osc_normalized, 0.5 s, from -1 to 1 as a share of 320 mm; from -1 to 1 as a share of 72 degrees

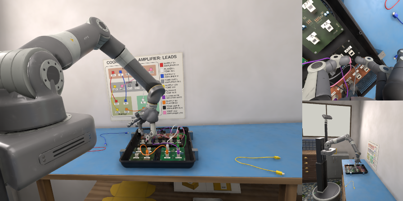R 617 80 56, -12 29 -95, 36 90 23, 13, tips 0 -19 158, 30 124 157, 0 17 161, -30 123 159. Base. Camera -128 -424 437, 85 50 -19, 49 -87 -8

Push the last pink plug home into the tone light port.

[0.048, -0.031, 0.062, 0.000, 0.000, 0.000, 0.83, 0.000, 0.000, 0.000, 0.000, 0.000, 0.000, 0.000, 0.000, 0.000, 0.000, 0.000, 0.000, 0.000, 0.000, 0.000]
